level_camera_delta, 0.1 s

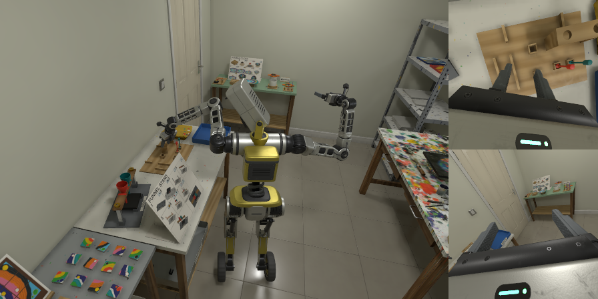R 641 604 1568, -36 9 93, 93 14 34, 110. L -375 975 1525, -34 91 23, 58 1 82, 45. Base. Camera 1929, 2 55 83, 100 -3 0

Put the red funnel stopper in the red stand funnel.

R500500500 L528510559501534499500 B500500500
